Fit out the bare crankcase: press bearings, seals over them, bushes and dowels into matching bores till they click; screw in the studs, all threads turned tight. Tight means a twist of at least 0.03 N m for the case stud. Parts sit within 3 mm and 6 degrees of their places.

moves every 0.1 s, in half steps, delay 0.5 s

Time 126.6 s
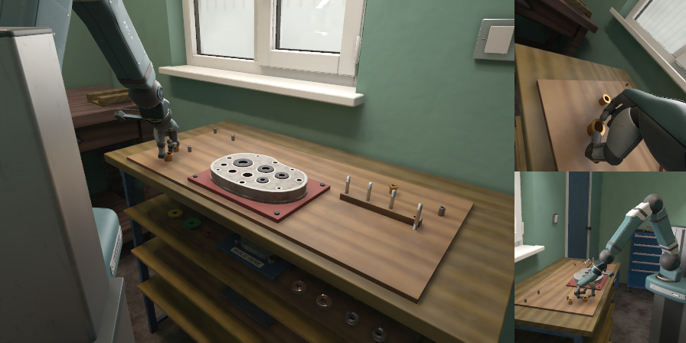C524 R439590480500600500517500599014t517526606i517565608m506544572e428471393

R512476492502504499500m500500497
R525470479500508500500
R546466461500512500500m500500497
R567468448500518500500
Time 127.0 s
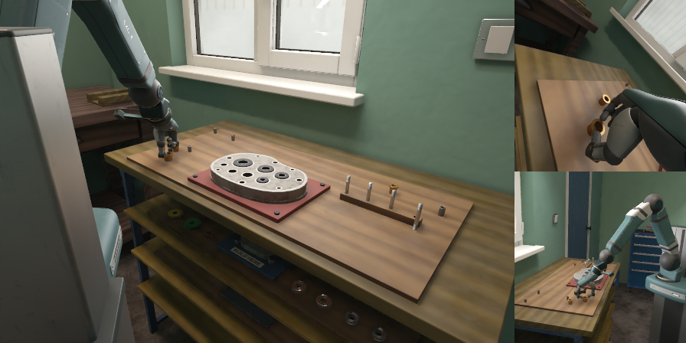C524 R439589479500600500517501599013t517526607i517565608m506544569e428471393

R576474439500522500500
R582478437500524500500m500501499
R584482436499524498500
R585484433497524499500
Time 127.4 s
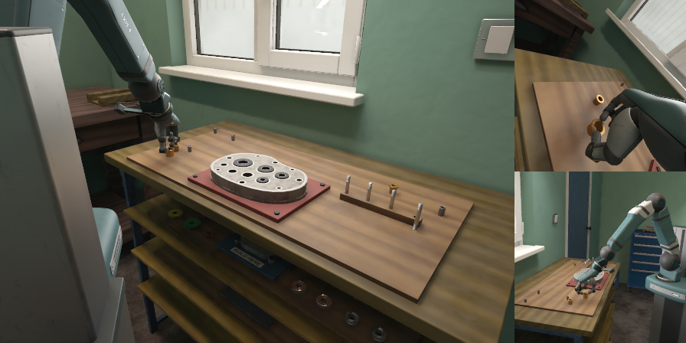C524 R441585477500600500520500598013t517526607i517565608m506544565e428469388

R587488431498526501500
R588490430500528500500
R589490432499528498500
R589492432497526499500
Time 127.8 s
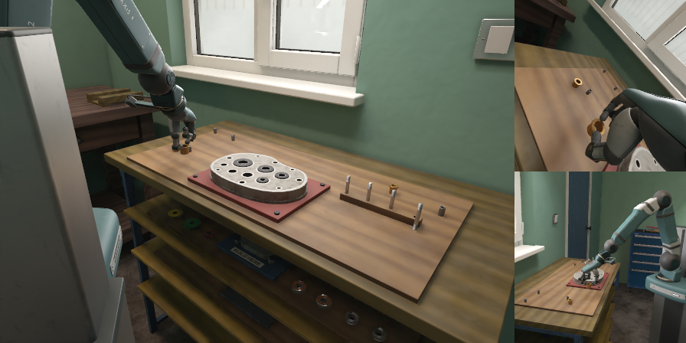C524 R456578465499600501535499594013t517526607i517565608m507544563e429465377

R585496433497526499500
R580500435499526498500
R568502446499522498500
R555506456500516500500
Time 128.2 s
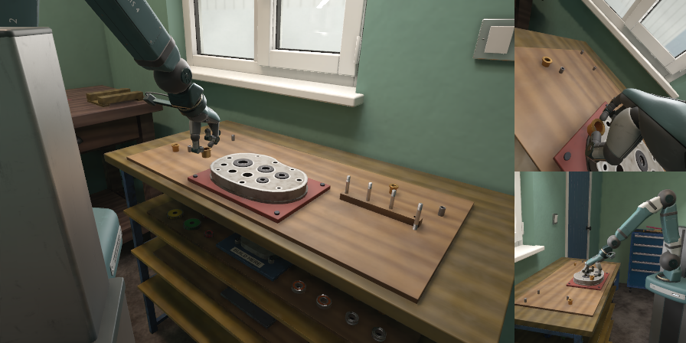C524 R474576452499600501552500585014t517526607i517565608m506545563e429463369

R539508470498512501500
R523508482
R511504490499502498500
hold
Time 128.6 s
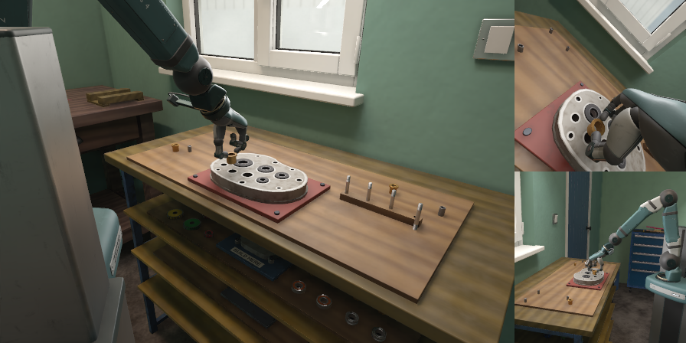C524 R491574438500600501568500574014t517526607i517565608m506545563e430463366

R501500497
hold
R500502500
R497504503
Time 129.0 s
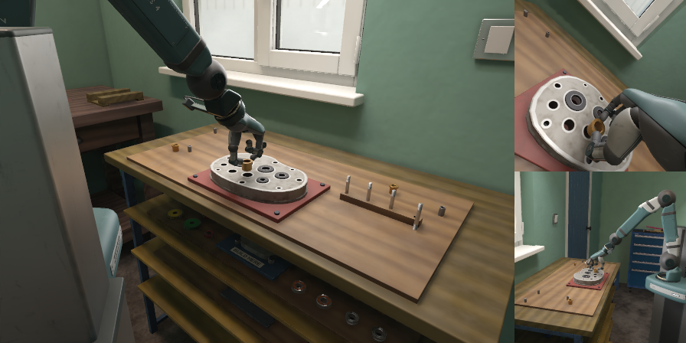C524 R499576432499600500574501567014t517526607i517565608m506545563e433463366

R494508506500498500500
R496510506
R499512503
R500514500
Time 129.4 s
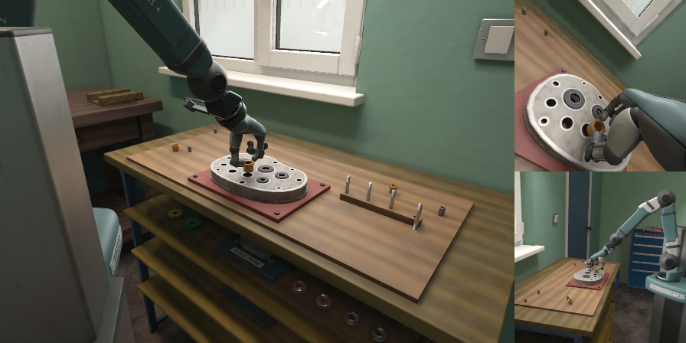C524 R500576432500600500574500567014t517526607i517565608m506545563e433463366

R500514500
R500516500
R500518500
R500514500
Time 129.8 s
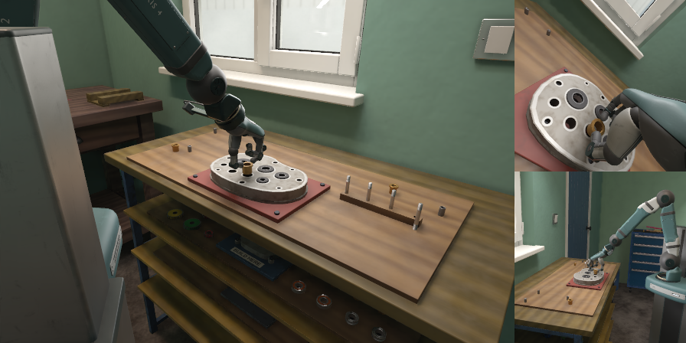C524 R499578432500600500574500568014t517526607i517565608m506545563e434464367

R500508500
R500504500
hold
hold
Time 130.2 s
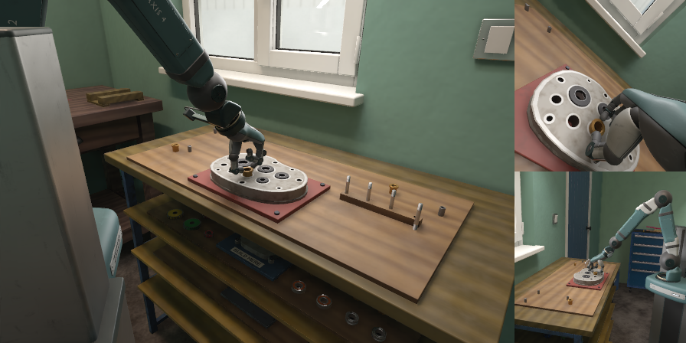C524 R499582432500600500574500568014t517526607i517566608m506545563e436464369

hold
Rt500503499i501497499
Rt501500500i500499500
Rt500498500i500502500
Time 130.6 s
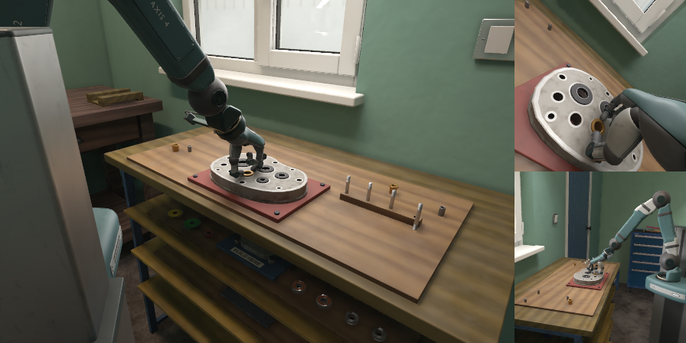C524 R499583432500600500574500568014t517526607i517566608m506545563e437465370

Rt499496500i499504500
hold
Rt500499500m500499505
Rm500498507
Ri500501499m500498508
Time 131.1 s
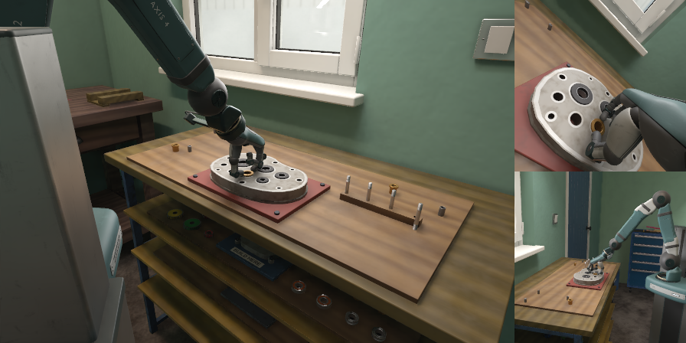C524 R499583432500600500574500568014t517526607i517566608m506545563e437465370

Rm500500506
R500498500t500500499m500501504
R497490497499500503500m500501503
R491480491494500506500
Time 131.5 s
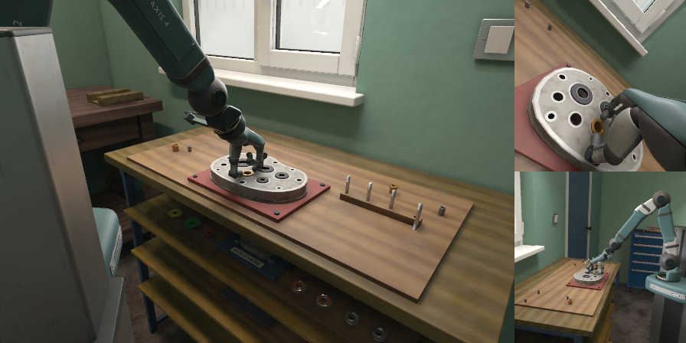C524 R499583432500600500574500568019t516523607i517570608m506544565e437465370

R485480486489500512500
R482490485487500513500
R485500486489500512500
R491502491492500509500
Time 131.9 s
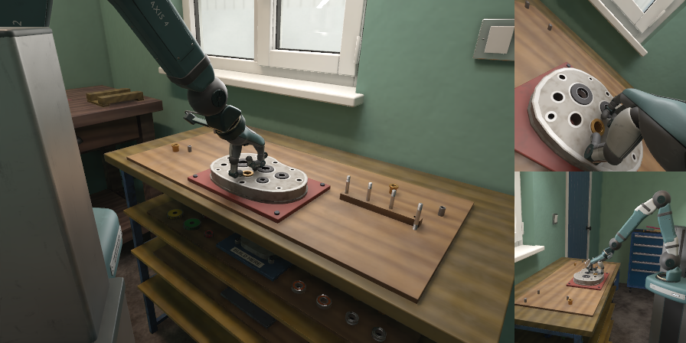C524 R499583432500600500574500568018t517524607i517570607m506544573e437465370

R494506496
R497510499
R497514499
R497520499
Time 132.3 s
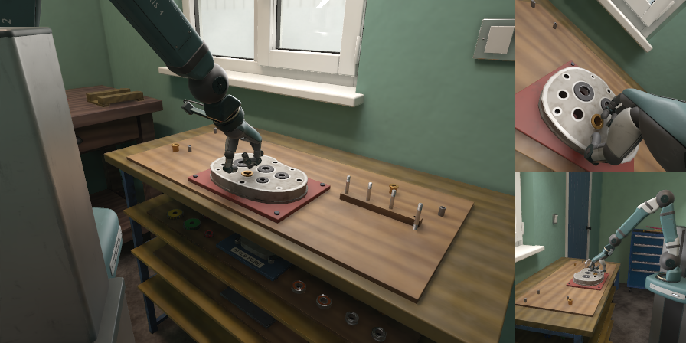C524 R495580429492599493573511567018t517524606i517570607m506544574e434464367

R497522497
R496524495i500500501
R494530494
R491536492
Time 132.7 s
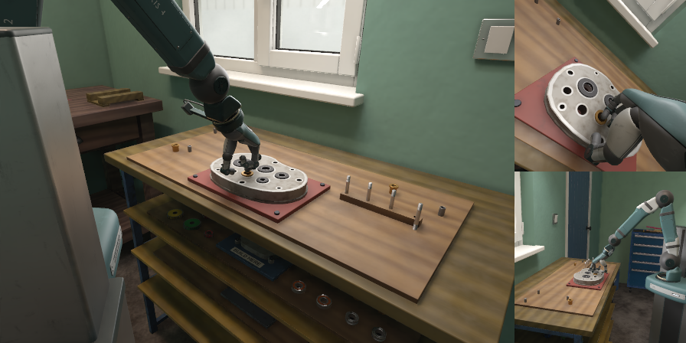C524 R494581428489599490573515567018t517524606i517570607m506544574e435464368

R491536492i500501503
R491536492i499500504
Ri499500505
R491534492
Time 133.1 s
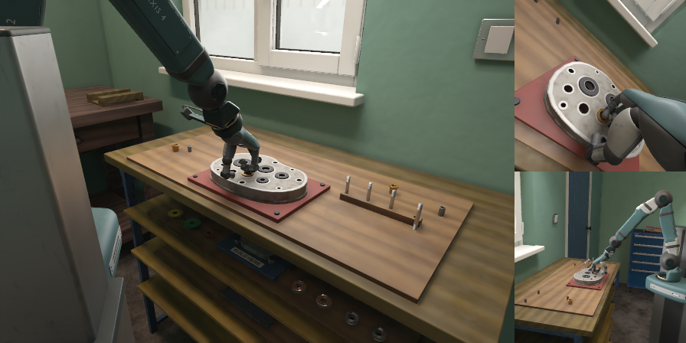C524 R494583428491599492573512567018t517524606i517570606m506544574e436464369

Ri499501506
R492528494t500501500i499502503
R494516496t500504499i500499501m500500498
R497504499t500506499i500497500m500500497
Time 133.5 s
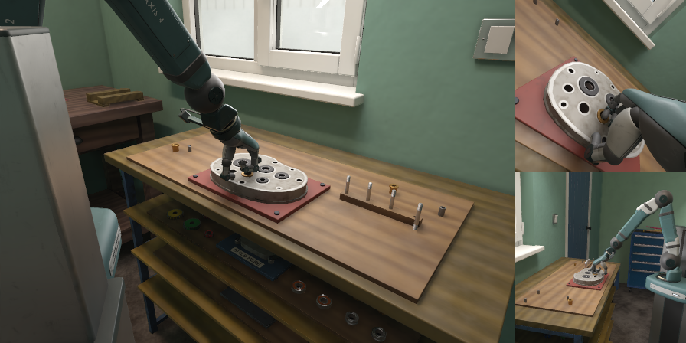C524 R494584428493600494573509567018t517524606i517569605m506544574e436464369

R500492500i500496500m500500497
R500484500t500504499m500500497
R500478500t500496501i500501501m500500503
R495478510499498503500
